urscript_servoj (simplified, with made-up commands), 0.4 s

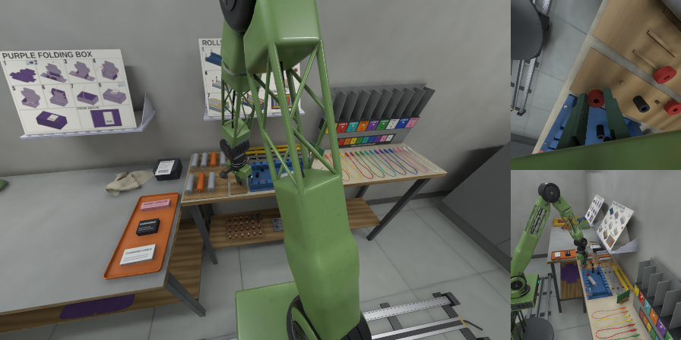R joints -19 27 133 -16 19 79, 606 162 21, 8 -7 -99, 71 70 1, 25. Torso joints 553. Base. Camera 23 182 627, 74 -11 -66, -15 -99 0
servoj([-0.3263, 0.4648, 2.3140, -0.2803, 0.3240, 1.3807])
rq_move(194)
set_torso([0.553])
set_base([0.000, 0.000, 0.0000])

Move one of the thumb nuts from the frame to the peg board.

servoj([-0.3263, 0.4837, 2.3231, -0.3059, 0.2959, 1.4080])
rq_move(218)
